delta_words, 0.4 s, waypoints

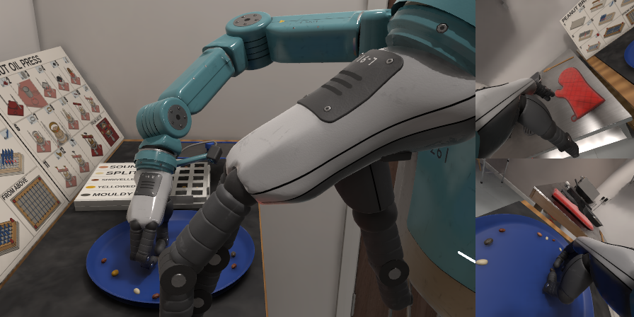R -125 377 555, -1 100 -5, -19 -5 -98, 4, tips 18 33 107, 18 61 108, 6 43 74. L 32 155 189, 0 100 0, 98 0 21, 96, tips 15 12 123, 21 -106 124, 4 -106 125. Base. Camera 391, 0 35 94, 100 0 0

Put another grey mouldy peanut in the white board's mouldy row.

R down 3 tipaway 0 open 1t500499500i500500500m500501499 L right 0 tipaway 0 B500500500
